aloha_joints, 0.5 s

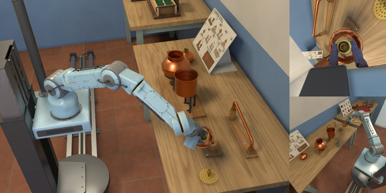R joints 40 60 -4 59 40 62 -38, 689 -395 170, 65 26 -72, -54 -50 -67, 29. Torso joints 490. Base. Camera 335 -1336 1176, 9 78 -62, 99 -15 -6
[0.694, 1.053, -0.066, 1.032, 0.697, 1.078, -0.663, 0.41, 0.490, 0.000, 0.000, 0.000]

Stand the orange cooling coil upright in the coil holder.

[0.640, 0.985, -0.027, 1.101, 0.675, 0.897, -0.875, 0.28, 0.490, 0.000, 0.000, 0.000]
